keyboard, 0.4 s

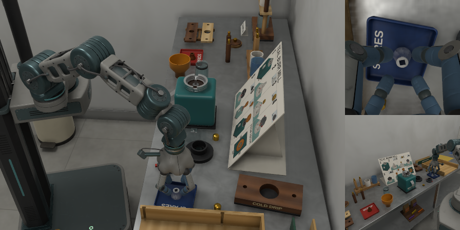R -22 1001 871, 0 100 0, 72 0 69, 46, tips 0 -31 157, 32 0 157, 0 33 157, -32 0 157. Base. Camera 1057, -2 64 77, 100 3 0

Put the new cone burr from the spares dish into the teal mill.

> f19 x10 thumb 0 5 -2 index -7 0 -2 middle 0 -6 -2 ring 7 0 -2
